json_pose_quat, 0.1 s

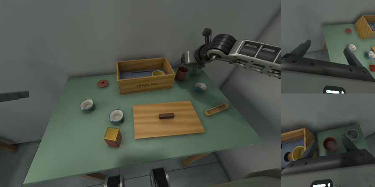R 560 -306 103, 71 0 -71, 0 -100 0, 81. L 411 365 160, 71 -28 -64, -37 -93 0, 110. Base. Head -9 49. Camera 117 -12 417, 65 -10 -75, -15 -99 0
{"right": {"position": [0.560, -0.306, 0.103], "rotation": [0.000, -0.924, -0.002, -0.382], "gripper": 0.081}, "left": {"position": [0.411, 0.365, 0.160], "rotation": [0.079, 0.890, -0.172, 0.415], "gripper": 0.110}, "base": [0.000, 0.000, 0.000], "head": [-0.149, 0.851]}

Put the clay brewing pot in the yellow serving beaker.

{"right": {"position": [0.560, -0.306, 0.086], "rotation": [0.001, -0.924, -0.003, -0.383]}}
